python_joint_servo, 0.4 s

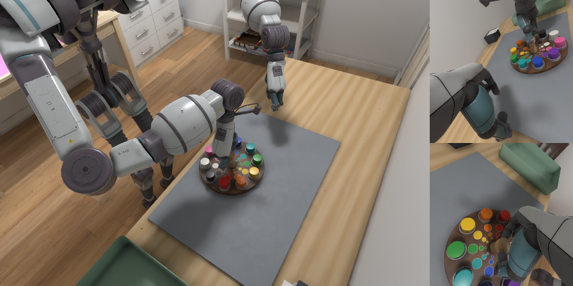R joints 71 24 -77 103 53 -113 157, 590 -2 77, -2 30 -95, 8 -95 -30, 15, tips 22 33 133, 27 82 135, 9 56 78. L joints 78 69 -84 109 82 -39 -12, 613 285 118, 0 0 -100, -65 76 0, 28, tips 24 -25 133, 25 -91 135, 9 -55 92. Torso joints 535. Base. Camera 930 -486 846, -42 50 -76, 82 56 -8
right.servo_j([1.239, 0.422, -1.345, 1.794, 0.919, -1.964, 2.744])
right.gripper.move(0.015)
right.move_thumb(0.022, 0.033, 0.133)
right.move_index(0.027, 0.082, 0.135)
right.move_middle(0.009, 0.056, 0.078)
left.servo_j([1.355, 1.206, -1.465, 1.911, 1.435, -0.677, -0.215])
left.gripper.move(0.028)
left.move_thumb(0.024, -0.025, 0.133)
left.move_index(0.025, -0.091, 0.135)
left.move_middle(0.009, -0.055, 0.092)
torso.move(0.535)
base.move(0.000, 0.000, 0.000)

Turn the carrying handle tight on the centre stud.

right.servo_j([1.225, 0.411, -1.324, 1.782, 0.930, -1.988, 2.807])
right.gripper.move(0.018)
right.move_thumb(0.021, 0.031, 0.133)
right.move_index(0.027, 0.083, 0.135)
right.move_middle(0.009, 0.056, 0.079)
left.move_thumb(0.024, -0.024, 0.133)
left.move_index(0.024, -0.091, 0.135)
